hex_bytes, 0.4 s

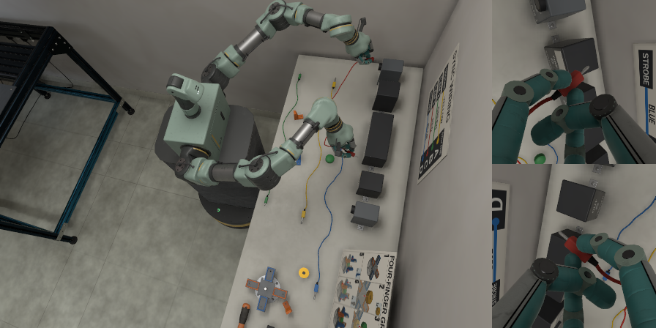R 175 1136 472, 41 87 -28, -72 50 48, 19, tips 0 28 103, 11 5 148, -12 6 147. L 294 1137 882, 55 83 2, 83 -55 4, 20, tips 0 -29 102, 11 -5 148, -11 -5 148. Base. Camera 1437, -17 91 37, 98 19 0

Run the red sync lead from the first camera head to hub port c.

4FD8C282E7EE6AE57DF768008008008008008008008008008B67F4898811653A8CF75800800800800800800800800800800800800
